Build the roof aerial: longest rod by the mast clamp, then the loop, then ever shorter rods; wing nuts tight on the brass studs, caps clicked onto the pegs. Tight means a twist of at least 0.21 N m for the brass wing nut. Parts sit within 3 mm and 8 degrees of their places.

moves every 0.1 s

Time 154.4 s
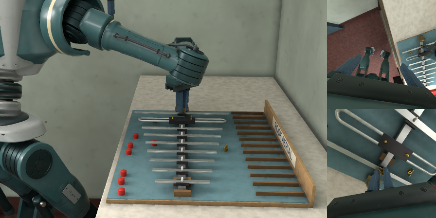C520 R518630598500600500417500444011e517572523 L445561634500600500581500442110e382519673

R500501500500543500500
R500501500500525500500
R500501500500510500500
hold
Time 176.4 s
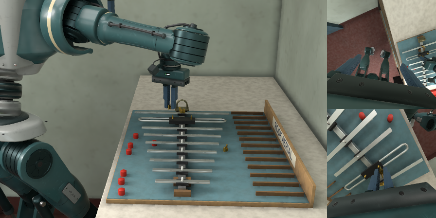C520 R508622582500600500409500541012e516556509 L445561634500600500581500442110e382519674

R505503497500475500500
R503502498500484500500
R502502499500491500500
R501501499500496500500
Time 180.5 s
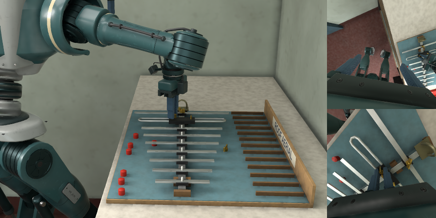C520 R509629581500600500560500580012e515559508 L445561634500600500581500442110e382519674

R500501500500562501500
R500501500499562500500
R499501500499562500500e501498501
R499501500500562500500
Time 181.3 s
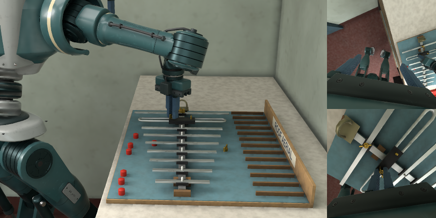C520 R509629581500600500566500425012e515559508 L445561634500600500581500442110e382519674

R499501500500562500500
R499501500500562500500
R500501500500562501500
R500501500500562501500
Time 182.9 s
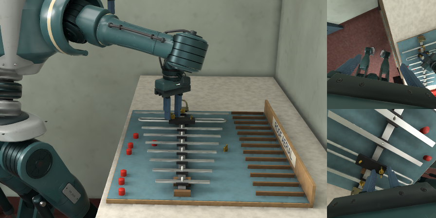C520 R509629581500600500427500432034e515559508 L445561634500600500581500442110e382519674

R500500500500439500500
R500500500500438500500
R500500500501438500500
R500500500501438500500
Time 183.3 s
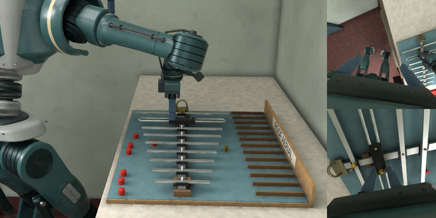C520 R509629581500600500505500400034e515559508 L445561634500600500581500442110e382519674

R501499500500438500500
R501499500500438500500
R500500500500438500500
R500500500501438500500
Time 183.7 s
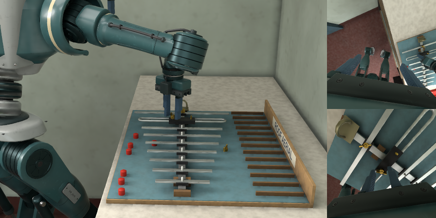C520 R509629581499600500574500432034e515559508 L445561634500600500581500442110e382519674

R500500500501438500500
R501500500501438499500
R500500501500438499500
R500500501500438500500e502496501
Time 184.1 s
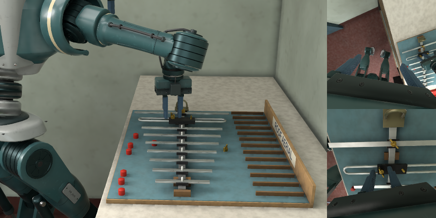C520 R509629581500600500597500525034e515559508 L445561634500600500581500442110e382519674

R500500500500438500500
R501499500500439500500
R500500500500439500500
R500500500500438500500
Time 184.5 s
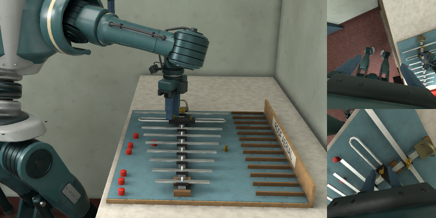C520 R509629581500600500542500591034e516558509 L445561634500600500581500442110e382519674

R500500500500438500500
R499500500500438500500
R499500500500438500500
R500500500500438500500
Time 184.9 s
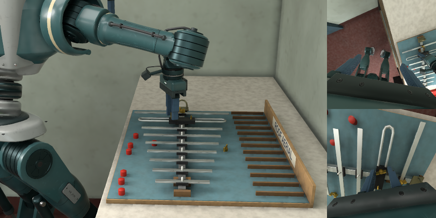C520 R509629581500600500456501590034e516558509 L445561634500600500581500442110e382519674

R500500500500438500500
R500500499500440500500
R500500499500447500500
R500500500500457500466
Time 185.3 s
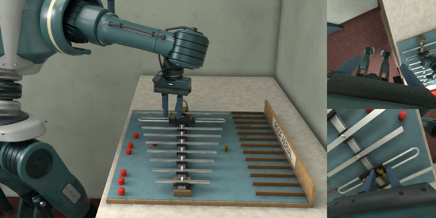C520 R509629581500600500404500528034e516558509 L445561634500600500581500442110e382519674

R500500500500475500500
R500500500500490500500
hold
hold
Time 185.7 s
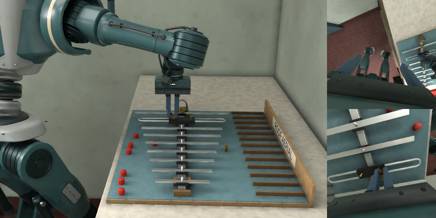C520 R509629581501600500400501505012e516558509 L445561634500600500581500442110e382519674

hold
hold
hold
R499500500500516500500
R499500501500534500500
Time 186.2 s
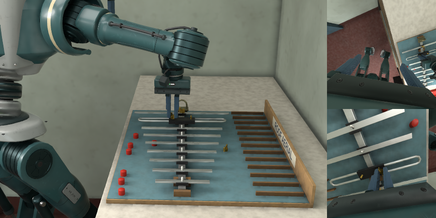C520 R509629581501600500401501512011e516558509 L445561634500600500581500442110e382519674

R499500501500549500500
R500500501500557501500
R500500501500561501500
R500500501500562500500
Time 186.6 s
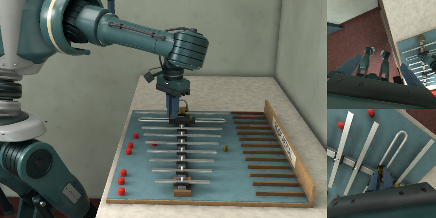C520 R509629581500600500446500584011e515558509 L445561634500600500581500442110e382519673

R500501501500562500500
R500501501500562500500e501498501
R500500500500562500500
R500501500500562500500
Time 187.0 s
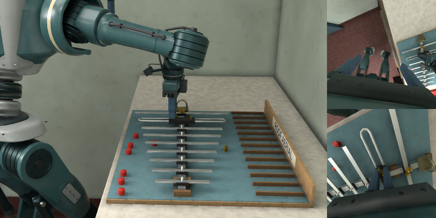C520 R509629581500600500521500598011e516558509 L445561634500600500581500442110e382519673

R500501500500562501500
R500501500500562501500
R500501500500562501500
R500501500499562500500
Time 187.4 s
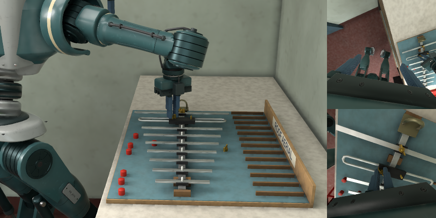C520 R509629581500600500593500536011e515558508 L445561634500600500581500442110e382519673

R500501500499562500500
R500501500500562501500
R500501500500562501500
R500501500500562500500
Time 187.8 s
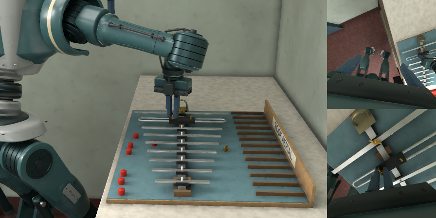C520 R509629581500600500592500460011e515559508 L445561634500600500581500442110e382519673

R500501500500562500500
R500501500500562501500
R499501500500562501500
R499501500499562501500
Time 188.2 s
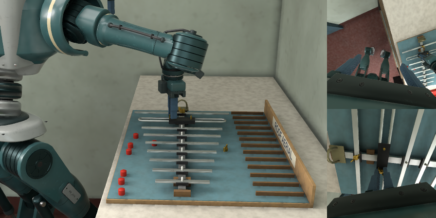C520 R509629581500600501517501401011e515559508 L445561634500600500581500442110e382519673

R499501500499562501500e501498501
R499501500500562501500
R499501500500562500500
R499501500500561500500
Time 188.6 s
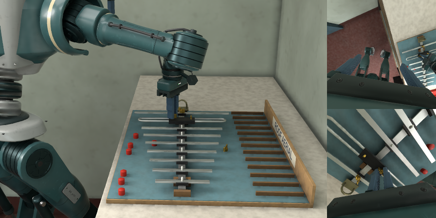C520 R509629581501600500443501418011e515559508 L445561634500600500581500442110e382519674

R499501500500553501500
R499501500500543501500
R499501500500525501500
hold
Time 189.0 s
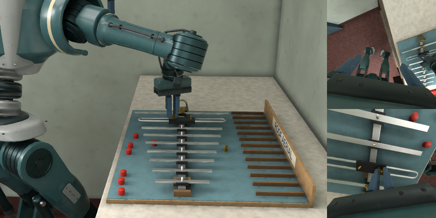C520 R509629581501600500406501466011e515559508 L445561634500600500581500442110e382519674

R499501500500501501500
hold
R499501500500498501523
R499501500500485501500
R499501500500470500500
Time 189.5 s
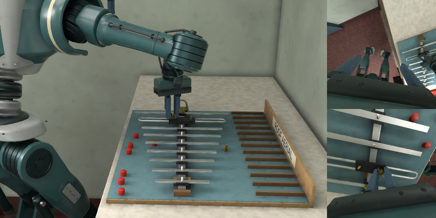C520 R509629581500600500407501464016e515559508 L445561634500600500581500442110e382519674

R501500501500456500500
R501499501500448500500
R500499500500444500500
R500500499500444500500
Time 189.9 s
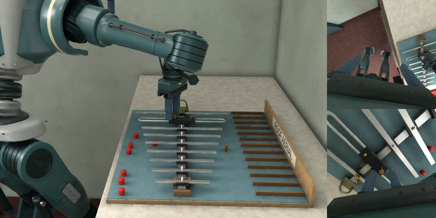C520 R509629581500600500447500415034e515559508 L445561634500600500581500442110e382519674

R500500499500444500500
R500500500501443500500
R500500500501443500500
R500500500500443499500
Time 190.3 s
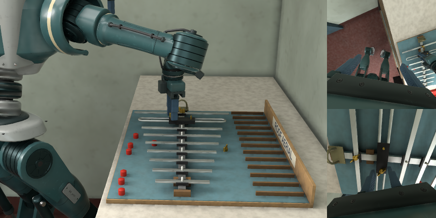C520 R509629581499600500525501403034e515559508 L445561634500600500581500442110e382519674

R501500500500443499500
R500500500500443500500
R500500500500444500500
R500500500500444500500
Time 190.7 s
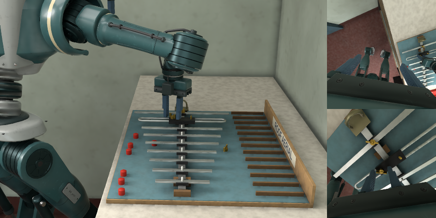C520 R509629581500600500592500461034e515559508 L445561634500600500581500442110e382519674

R500500501501443500500
R500500501501443500500
R500500500500444500500
R500500500500445500500
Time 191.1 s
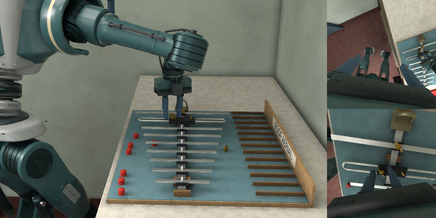C520 R509629581500600500592500539034e515559508 L445561634500600500581500442110e382519674

R500500500500451500500
R500500500500461500466e501497500
R500500500500477500500
R501500500500491500500
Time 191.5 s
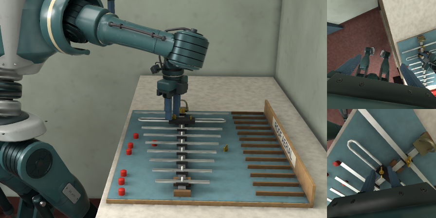C520 R509629581500600500559500581034e515558509 L445561634500600500581500442110e382519674

hold
R500500500
hold
hold
